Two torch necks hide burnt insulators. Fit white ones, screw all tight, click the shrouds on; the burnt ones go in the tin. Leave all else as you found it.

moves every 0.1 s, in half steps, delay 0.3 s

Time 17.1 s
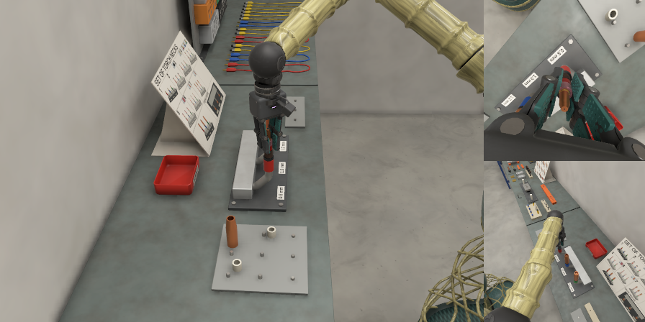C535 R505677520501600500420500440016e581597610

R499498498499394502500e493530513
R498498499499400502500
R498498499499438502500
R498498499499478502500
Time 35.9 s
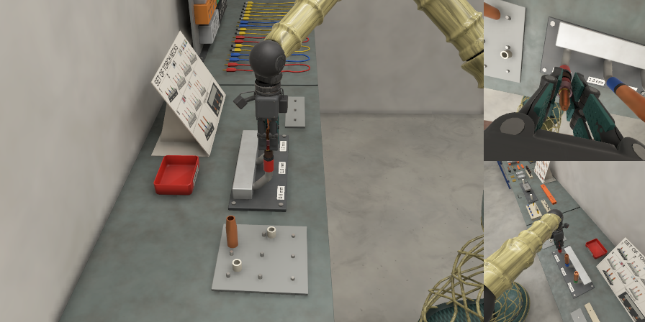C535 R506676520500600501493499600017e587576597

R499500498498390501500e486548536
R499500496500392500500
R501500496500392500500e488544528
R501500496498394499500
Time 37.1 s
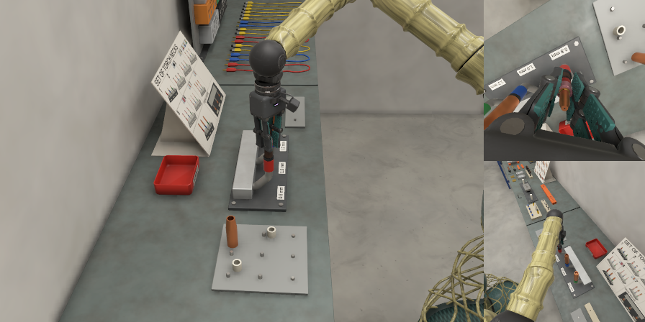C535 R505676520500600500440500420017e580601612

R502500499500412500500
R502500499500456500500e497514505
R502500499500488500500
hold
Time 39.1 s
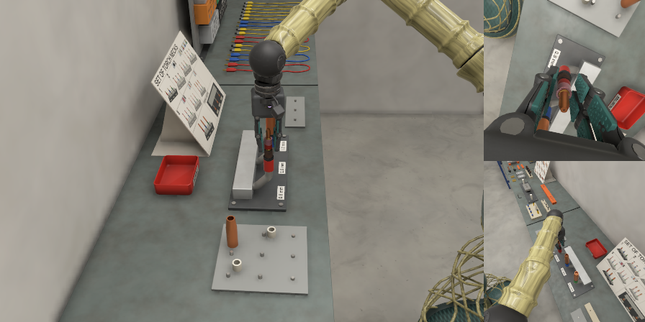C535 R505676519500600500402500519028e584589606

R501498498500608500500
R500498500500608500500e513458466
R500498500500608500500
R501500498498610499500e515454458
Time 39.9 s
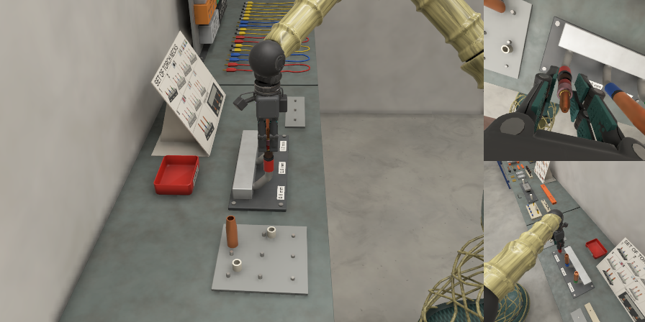C535 R505676519500600499524501597028e590571591

R500498500500528500500
R500500500500506500500
hold
R501500498500498500471
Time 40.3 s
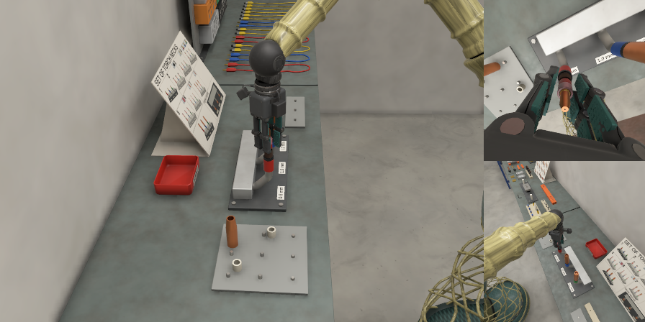C535 R505676519500600500576500565028e592564583

R501498498500480500500e494512515
R500500500500458500500
R499500498500430500500e487534540
R499500498500406500500
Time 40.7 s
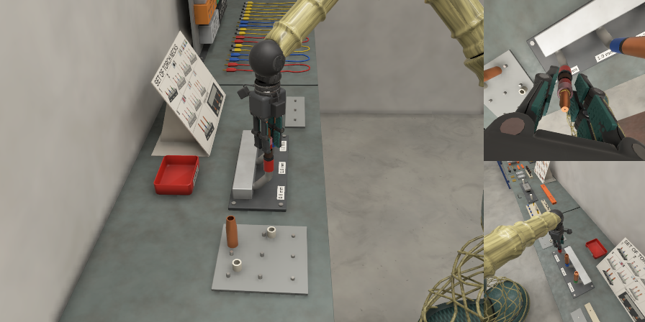C535 R505676520500600500576500566019e592564584

R499500498499394502500e484550554
R499500498499390502500
R499500498500390500500e485552548
R499500498500390500500
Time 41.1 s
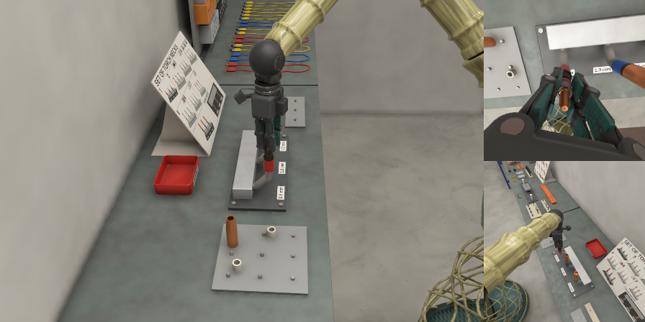C535 R505676520500600500529500596017e589572593

R499500498498390501500e485548540
R499500498499388502500e486548538
R499500498500388500500
R499500498498390499500e488544528
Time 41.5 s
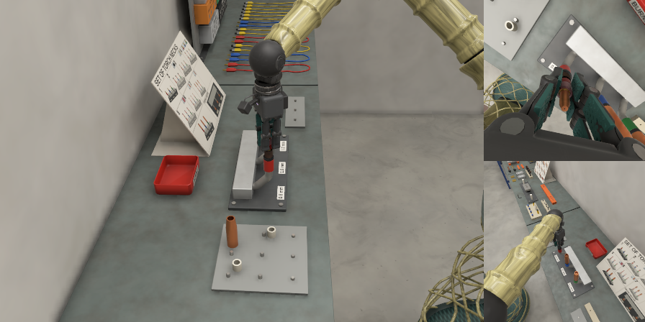C535 R505676520500600501451500587017e586582601

R501500498499390502500
R501500498499388502500e489542524
R501500498500390500500
R501500498500392500500e489538520
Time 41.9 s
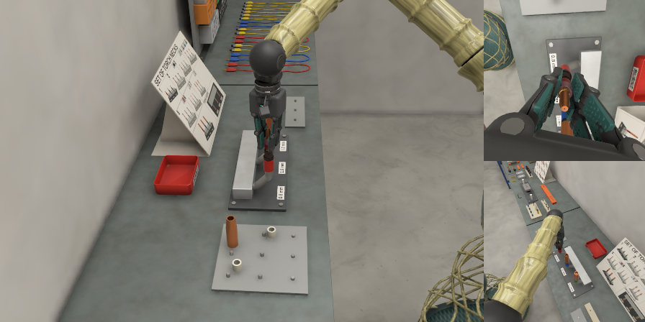C535 R505676520500600500403500524017e583591607

R501500498500390500500
R501498498500390500500e492534516
R501498498500392500500
R502496499500396500500e493530513
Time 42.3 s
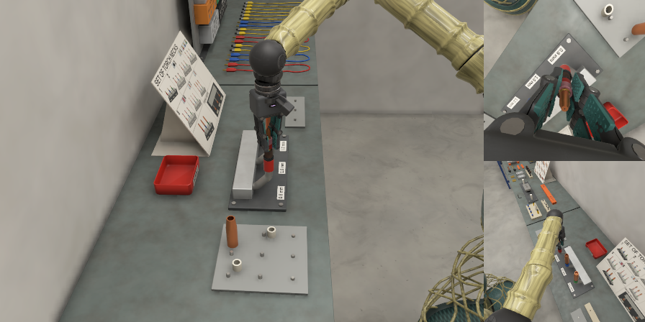C535 R505676520500600500416500445017e581599611

R502494499500396500500
R501496498500396500500e494526509
R501496498500424500500
R501498498499466502500
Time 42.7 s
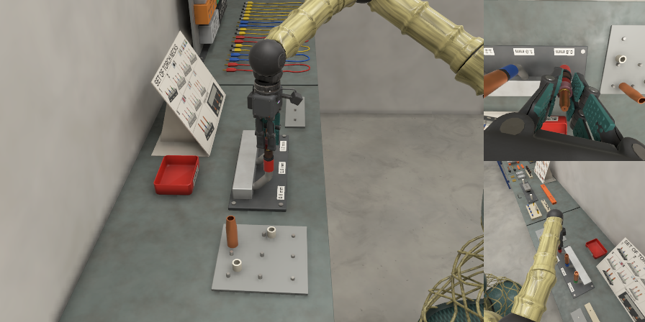C535 R505676520500600500481500402017e579605614

hold
hold
R500496500
R501486498
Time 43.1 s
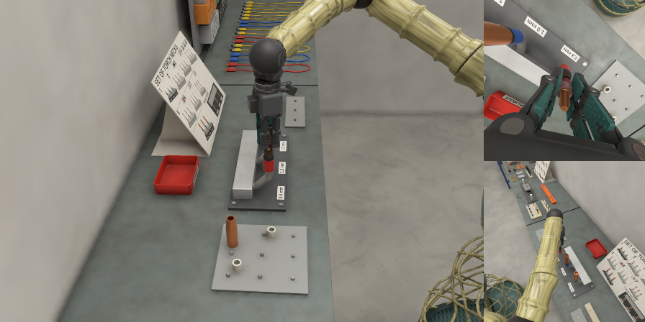C535 R506675520500600500525500403017e579607615

R502474494500506500500
R500470475500522500500
R501476451501542498500e483474464
R502494422501562498500e470470442
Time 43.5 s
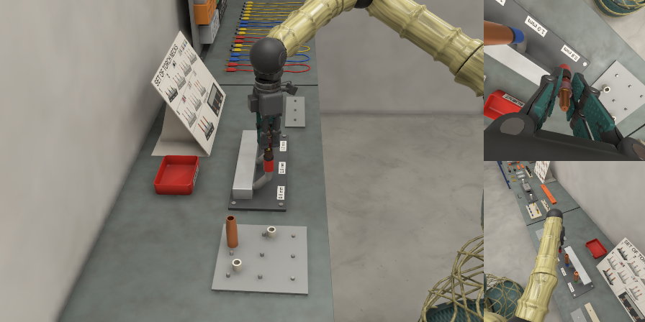C535 R506673519500600499524500403017e579606614

R501512401500578500500e462466424
R502524389500584500500e459466413
R503532385500584500500e459468406
R503540385500584500500e460472402
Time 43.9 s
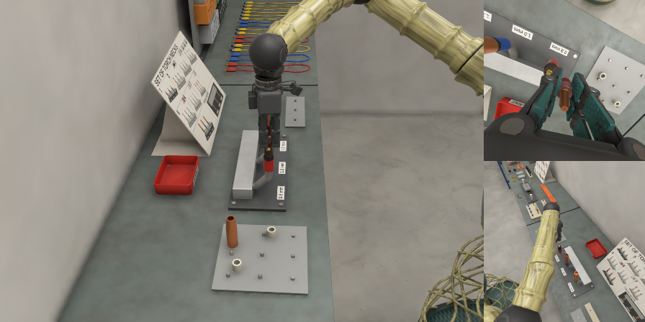C535 R506670507500600500488500401017e574599602

R502548389498586501500e462478401
R503558395498586501500e466484402
R503572403498586499500e468490401
R502586420498584499500e469500407
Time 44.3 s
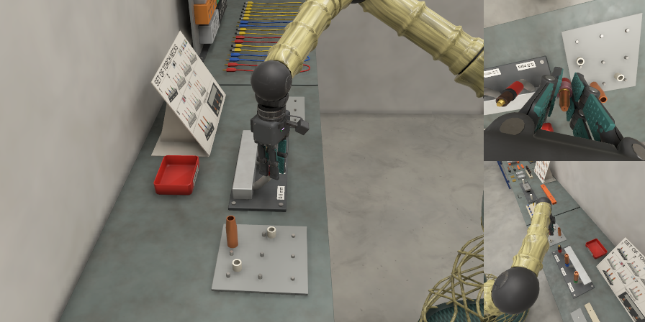C535 R507678483501600501432501427017e565593581

R501596434499580502500e472508418
R501598457499564502500
R500590475498544501500
R501570490498524501500
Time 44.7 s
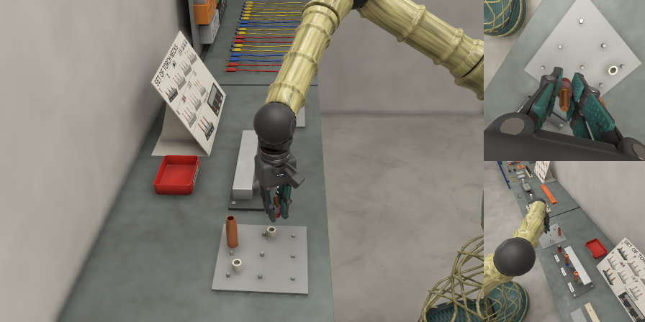C535 R507695464501600500402501482017e559593560

R502550501e486522492
R502530501
R501522502
R500510500
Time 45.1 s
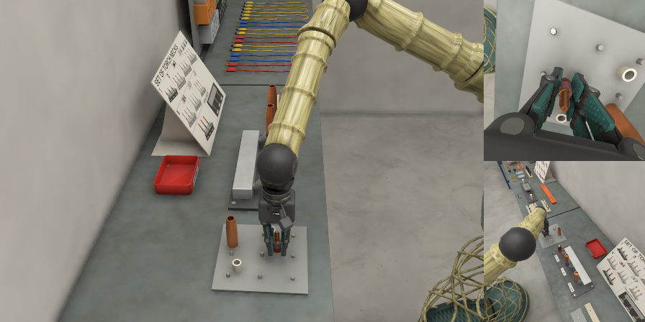C535 R507711459500600500400500510017e556596553

R500504500
hold
hold
R500502500500500500516
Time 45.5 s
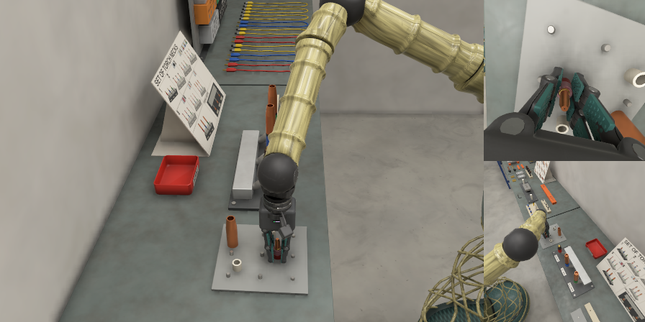C535 R508715459500600500401500510017e554598552

R500500500
R500498500
hold
hold
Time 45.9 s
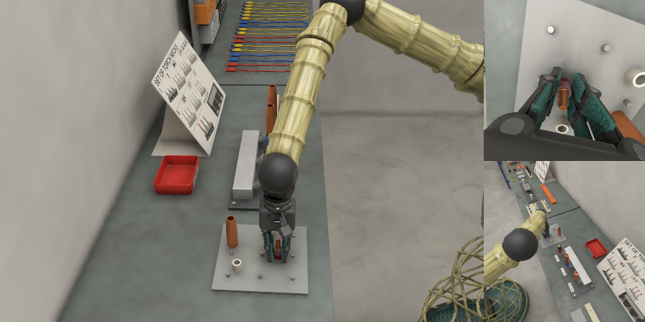C535 R507715459500600500401500510033e554598552

R500500500
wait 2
R500484500
R500464500
R500436500e517474513
R502416501e522468518
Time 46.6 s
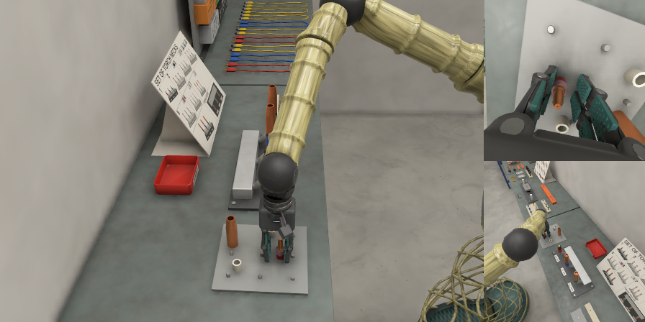C535 R508715459500600500401500510033e555597553

R500400506e529460522
R501398519e532458529
R499400543e537460547
R499412568e541466565
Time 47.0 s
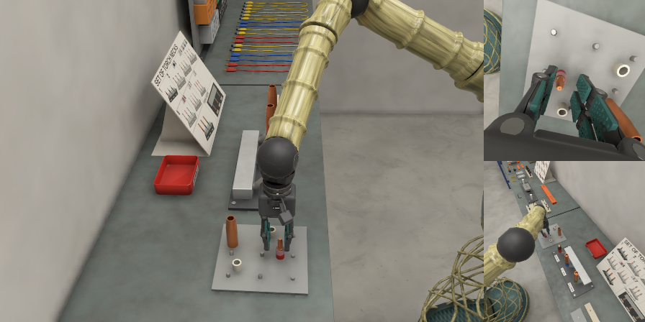C535 R507700459500600500401500510033e560590556

R499426591e544476578
R498438601e544484584
R497448607e544490586
R498458611e544496586
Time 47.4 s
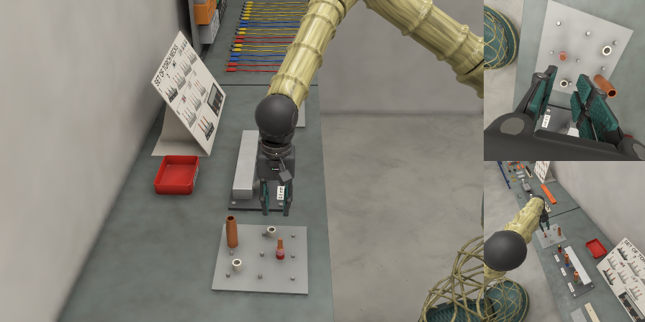C535 R507680470499600500401500510033e568583570

R497466615e546502585
R496474617e546508583
R498488609e540514575
R499504597e535518565
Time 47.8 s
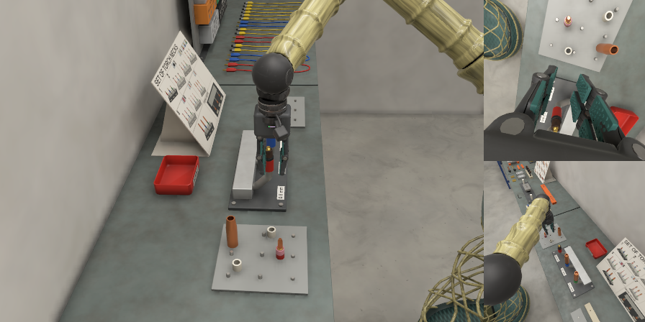C535 R506669493500600499401500510033e578582589

R498524570e519520546
R498542545e505520528
R499554520e493520511
R501556504e489518503
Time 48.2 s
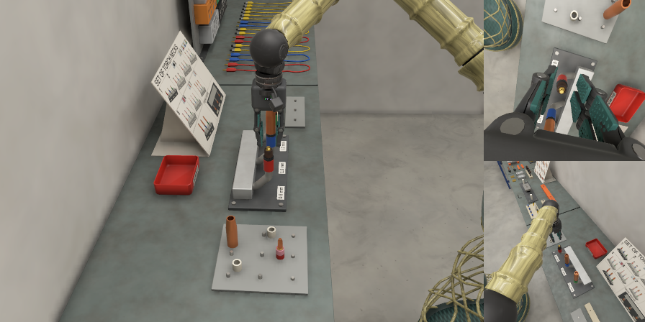C535 R506667516500600499401500510033e585585604

R501544498e488514499
R501532498e490510499
R500518500
hold
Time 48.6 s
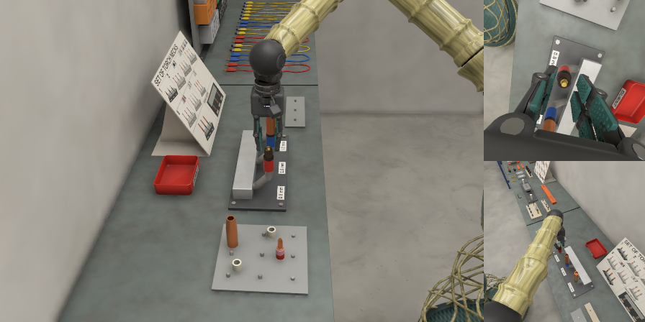C535 R505679520500600500401500510033e583589606

hold
hold
R501498498
R501498498500500500481
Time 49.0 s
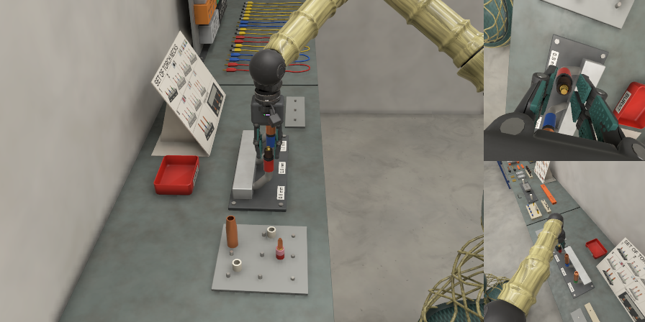C535 R505682520500600500401500510033e583590606

hold
R501500498
hold
R501500498
hold
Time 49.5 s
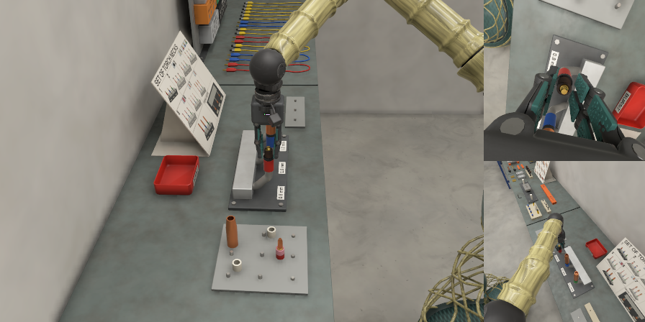C535 R505682520500600500401500510018e582590605

hold
R501484498
R501468498
R501452498
R498444499e513486499
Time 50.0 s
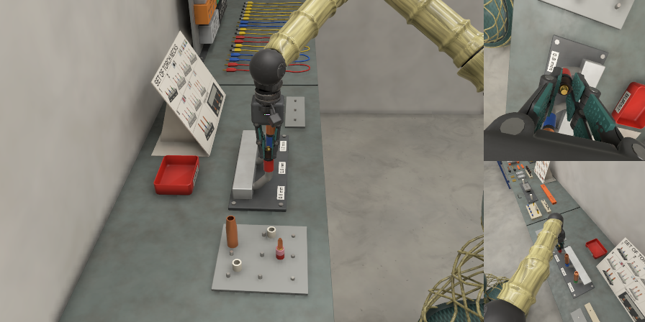C535 R505681520500600500401500510018e583589605

R487446503e507490498
R469456508e496494491
R440478515e480504480
R416498519e464518472
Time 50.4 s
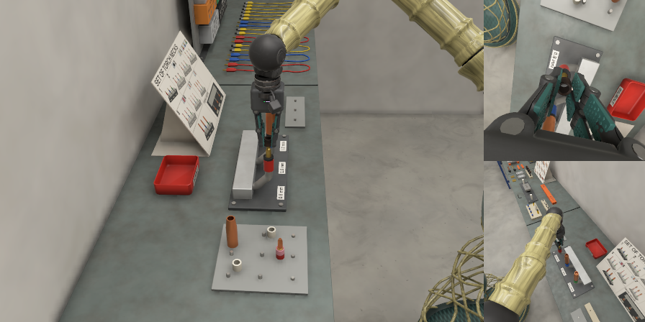C535 R504670520500600500401500510018e585586605

R398518527e452530469
R391532529e445536465
R387542530501500502500e442542460
R389548529e441550458
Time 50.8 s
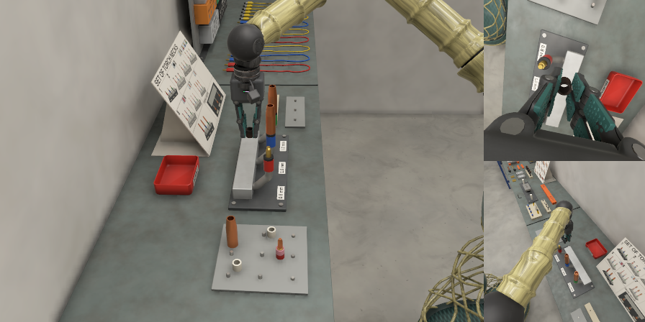C535 R488668524501600499401501510018e578590600

R391552527
R393556528
R397562529
R402570526e443572448
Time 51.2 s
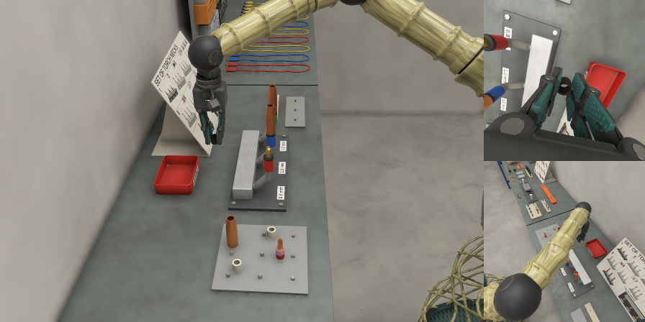C535 R464678530502600500401502510018e566600590

R418574522e450574454
R436574516e460568463
R463560509
R485544502
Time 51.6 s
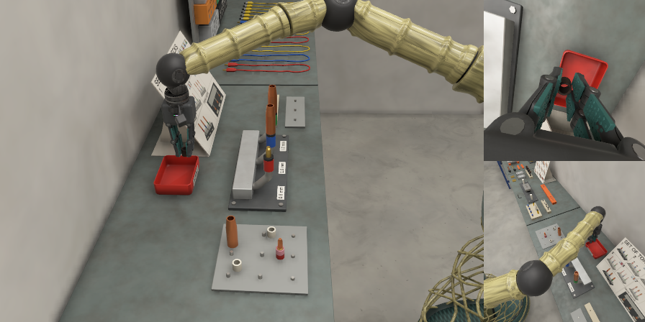C535 R443692535502600500401502510018e554615578

R498524501
R500508500
hold
hold
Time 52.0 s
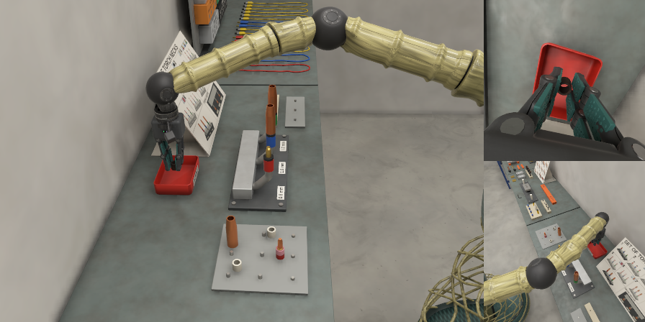C535 R438702536500600500401500510018e550622575

R499516498
R497536497
R497554497
R499556498
